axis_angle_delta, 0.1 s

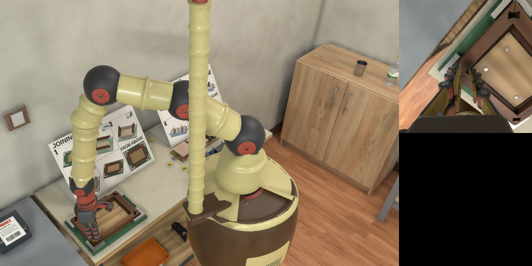R 247 491 56, 0 -1 -100, 91 -42 0, 15. Base. Camera -712 530 1299, 69 -34 -64, -42 -91 3

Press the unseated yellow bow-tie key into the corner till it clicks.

position: -0.1 -0.1 -1.0; rotation: -0.58 -0.81 0.05 0.1
base: 0.0 0.0 0.0
